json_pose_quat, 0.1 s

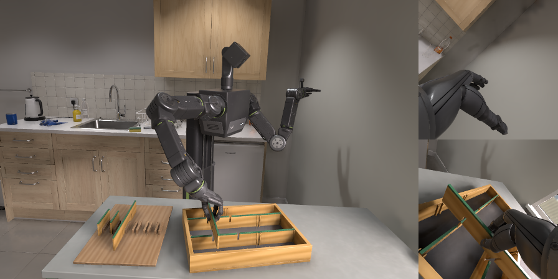R 318 -561 94, 0 1 -100, 62 78 1, 1, tips 12 31 105, 18 46 106, 3 45 105, -11 41 103, -23 41 91. L 399 476 483, 77 63 3, 63 -77 0, 81, tips 13 10 103, 18 -89 104, 3 -90 105, -11 -90 102, -24 -88 86. Base. Camera 749 -1287 578, -51 82 -24, 85 53 3
{"right": {"position": [0.318, -0.561, 0.094], "rotation": [0.000, -0.329, -0.944, -0.005], "gripper": 0.001, "thumb": [0.012, 0.031, 0.105], "index": [0.018, 0.046, 0.106], "middle": [0.003, 0.045, 0.105], "ring": [-0.011, 0.041, 0.103], "little": [-0.023, 0.041, 0.091]}, "left": {"position": [0.399, 0.476, 0.483], "rotation": [0.241, -0.656, -0.233, -0.676], "gripper": 0.081, "thumb": [0.013, 0.010, 0.103], "index": [0.018, -0.089, 0.104], "middle": [0.003, -0.090, 0.105], "ring": [-0.011, -0.090, 0.102], "little": [-0.024, -0.088, 0.086]}, "base": [0.000, 0.000, 0.000]}

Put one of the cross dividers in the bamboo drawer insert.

{"right": {"position": [0.319, -0.562, 0.092], "rotation": [0.000, -0.326, -0.945, -0.010], "gripper": 0.000, "thumb": [0.012, 0.040, 0.102], "index": [0.017, 0.040, 0.105], "middle": [0.003, 0.044, 0.104], "ring": [-0.011, 0.040, 0.102]}, "left": {"position": [0.399, 0.476, 0.482]}}
